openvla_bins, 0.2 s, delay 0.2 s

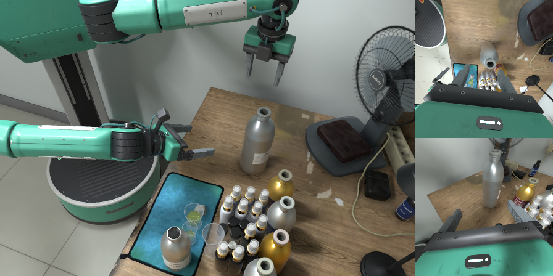R -26 6 865, 79 -4 61, 53 54 -65, 110. L 143 -160 803, -2 65 76, 91 33 -26, 66. Camera 851, 2 -65 -76

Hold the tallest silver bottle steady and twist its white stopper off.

147 127 137 145 147 138 255 132 142 127 127 168 175 153
